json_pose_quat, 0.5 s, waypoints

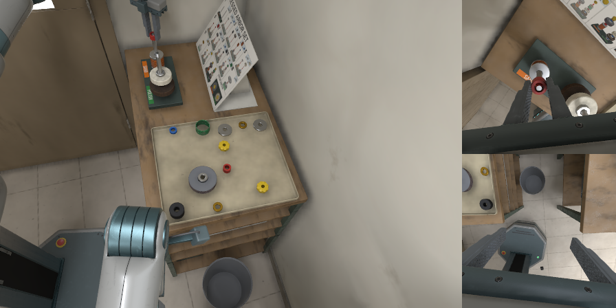R 507 -125 342, 0 0 -100, 0 -100 0, 128. L 424 794 194, 0 1 -100, 85 -53 0, 29. Base. Camera 589 -253 1020, 11 51 -85, 99 -7 8
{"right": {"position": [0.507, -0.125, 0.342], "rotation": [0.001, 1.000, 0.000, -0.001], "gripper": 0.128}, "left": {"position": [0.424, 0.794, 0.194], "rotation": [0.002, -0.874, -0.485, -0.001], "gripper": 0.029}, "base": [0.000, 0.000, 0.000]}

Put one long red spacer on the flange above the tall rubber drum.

{"right": {"rotation": [0.000, 1.000, 0.000, -0.001]}, "left": {"position": [0.425, 0.795, 0.121], "rotation": [-0.004, -0.876, -0.482, 0.001], "gripper": 0.020}}
